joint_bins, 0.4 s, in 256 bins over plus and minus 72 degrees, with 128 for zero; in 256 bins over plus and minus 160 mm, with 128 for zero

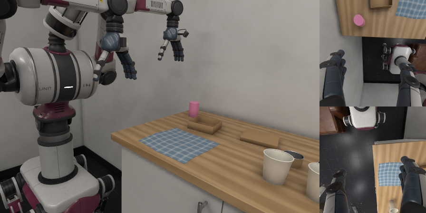R joints 152 3 81 85 -45 -90 -12, 454 75 234, 0 0 -100, 0 100 0, 126, tips 0 -75 145, 23 74 147, 0 74 147, -23 74 147. L joints 170 -17 -76 97 30 -92 15, 387 465 304, -1 -1 -100, -3 -100 1, 126, tips 0 76 145, 23 -74 147, 0 -74 147, -23 -74 147. Torso joints 126. Camera 1054 -347 315, -64 72 -25, 74 67 5

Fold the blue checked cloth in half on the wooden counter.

128 128 128 128 128 128 128 255 128 128 128 128 128 128 128 128 128 128 128 128 127 134 142 125 118 126 105 255 128 128 128 128 128 128 128 128 128 128 128 128 128
